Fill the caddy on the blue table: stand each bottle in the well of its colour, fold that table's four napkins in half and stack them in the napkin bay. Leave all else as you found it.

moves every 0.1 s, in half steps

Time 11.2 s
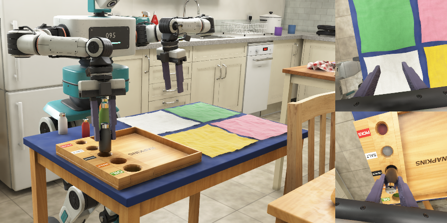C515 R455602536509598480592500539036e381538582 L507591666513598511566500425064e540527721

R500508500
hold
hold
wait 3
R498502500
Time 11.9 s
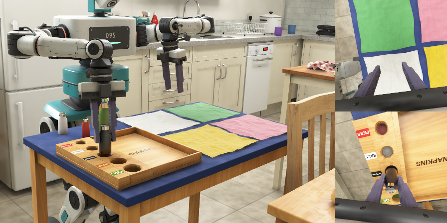C515 R455603536509598480592500539036e381538582 L507591666513598511566500425064e540527721

R498508502
R498510502
R500510500
R500510500
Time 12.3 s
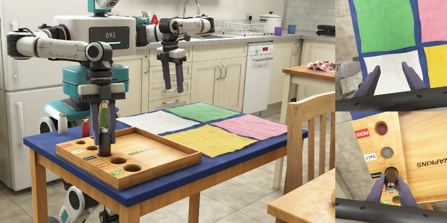C515 R454605536509598480592500539036e381539582 L507591666513598511566500425064e540527721

R500510500
R500510500
R500510500
R500510500
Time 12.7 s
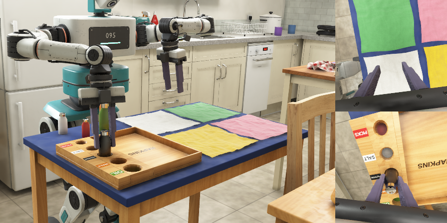C515 R454607536509598481592500539036e381540582 L507591666513598511566500425064e540527721

R500510500
R500510500
R500510500
R500510500
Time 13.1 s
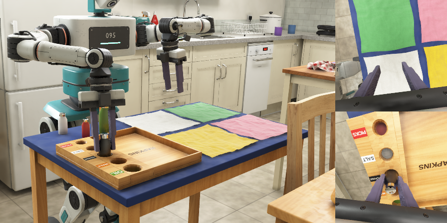C515 R454610536509598481592500539036e381541582 L507591666513598511566500425064e540527721

R500510500
R500510500
R500514500
R500500500
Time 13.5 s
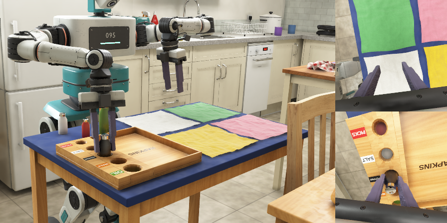C515 R454610536508598480592500539036e381542582 L507590666513598511566500425064e540527721

hold
hold
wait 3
R498500500500500500522
hold
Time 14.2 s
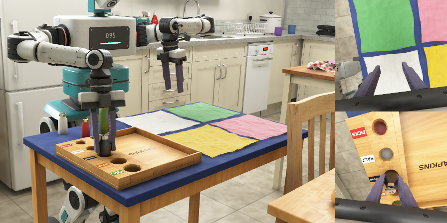C515 R454610536509598480592500539036e381542582 L507591666513598511566500425064e540527721

hold
hold
hold
hold
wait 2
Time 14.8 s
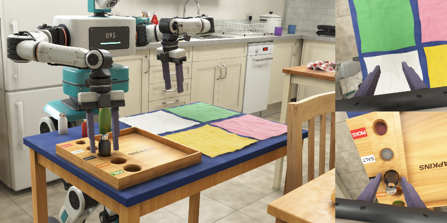C515 R454610536509598480592500539058e381542582 L507591666513598511566500425064e540527721

R500484502
R500466502
R500456500
R500456500
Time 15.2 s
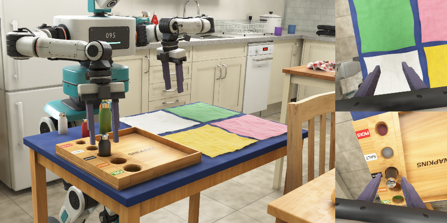C515 R454603536509598480592500539058e381539582 L507591666513598511566500425064e540527721

R502458500
R502460500502500500496
R498470502502504500500
R497480506502510500500
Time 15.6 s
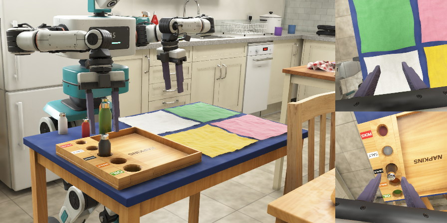C515 R454596536509598481592499538058e381536582 L507591666513598511566500425064e540527721

R490488523504518502500
R481490542506524502500
R473492560508528499500
R468492575508528499500
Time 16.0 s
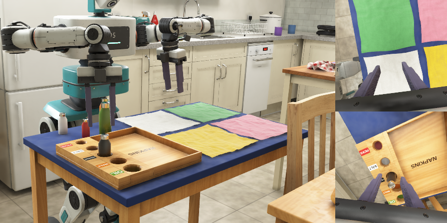C515 R449593547505599484598498519054e377535582 L507591666513598511566500425064e540527721

R463494585508528499500
R461496591508528499500
R461498589510530501500
R463502585510530501500
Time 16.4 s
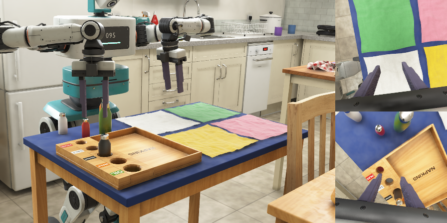C515 R441592566503599489600497497054e367535583 L507591666513598511566500425064e540527721

R463506587510530501500e466494507
R461510591510530501500e466498507
R461514591510530501500e466504507
R463518589510530499500
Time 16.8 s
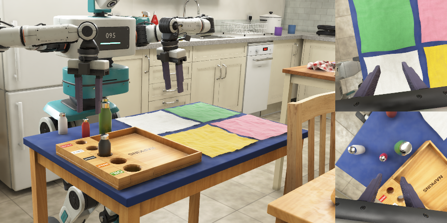C515 R433595586501600494597498474054e359535585 L507591666513598511566500425064e540527721

R470520577510528499500
R477520560508526501500
R485522535508522501500
R493524517506516500500
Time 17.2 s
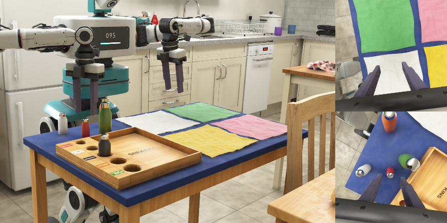C515 R429599597500600499590499457054e355537586 L507591666513598511566500425064e540527721

R498526506504508500500
R500530502
R500532500
R500532500500500500500
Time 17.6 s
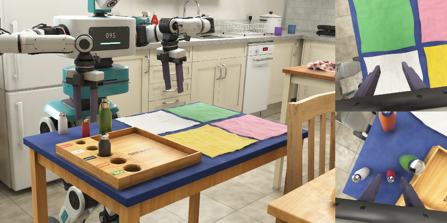C515 R428606597500600500589500455054e354539586 L507591666513598511566500425064e540527721

R500532500
R500532500
R500532500
R500528500
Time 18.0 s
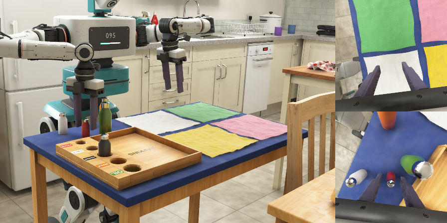C515 R428613597500600500589500455054e354542586 L507591666513598511566500425064e540527721

R500516500
hold
hold
R500498500500500500494
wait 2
